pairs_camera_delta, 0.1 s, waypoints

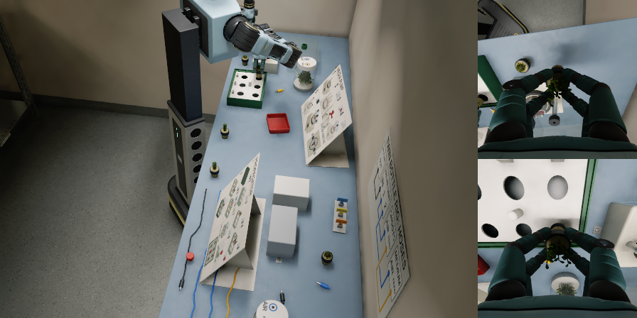R 106 -471 2319, -2 70 71, 15 -70 70, 17, tips 19 -16 131, 19 17 131, -19 19 130, -19 -18 131. L 52 -730 2482, -2 70 72, 27 -68 68, 11, tips 19 14 130, 19 -14 130, -19 -13 130, -19 14 129. Base. Camera 1425, 2 -70 -71

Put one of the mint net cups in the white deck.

R: position x=+1 y=+13 z=+13 grip=-14 thumb thumb_x=+0 thumb_y=+10 thumb_z=-4 index index_x=+1 index_y=-16 index_z=-7 middle middle_x=+1 middle_y=-16 middle_z=-6 ring ring_x=+1 ring_y=+15 ring_z=-6 | L: position x=+0 y=+0 z=-1 rotation rx=-0.1 ry=-0.5 rz=-0.3 grip=-11 thumb thumb_x=-1 thumb_y=-7 thumb_z=-3 index index_x=+0 index_y=+12 index_z=-5 middle middle_x=+0 middle_y=+11 middle_z=-5 ring ring_x=+0 ring_y=-12 ring_z=-5 | base forward=+0 left=+0 turn_left=+0.0
